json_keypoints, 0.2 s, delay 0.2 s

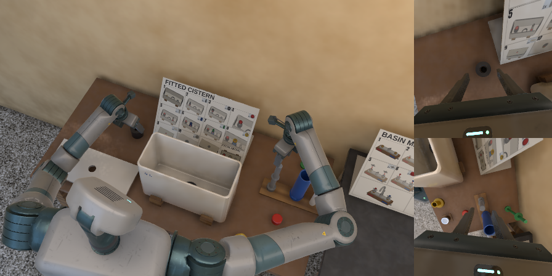R 592 -435 276, 6 1 -100, 85 -52 5, 52. L 710 194 96, 31 -9 -95, -29 -96 0, 83. Base. Camera -211 -263 1643, 52 7 -85, 20 -98 4
{"right": {"points": [584.6, -437.1, 395.9, 561.3, -416.8, 274.5, 622.7, -454.1, 277.7]}, "left": {"points": [672.3, 205.5, 209.5, 694.7, 145.0, 96.0, 724.5, 243.6, 96.0]}, "base": [0.0, 0.0, 0.000]}

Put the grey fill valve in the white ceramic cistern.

{"right": {"points": [589.4, -436.3, 383.5, 559.0, -417.8, 263.4, 621.0, -454.4, 263.7]}, "left": {"points": [672.4, 205.3, 209.6, 695.1, 144.8, 96.1, 724.7, 243.4, 96.2]}}
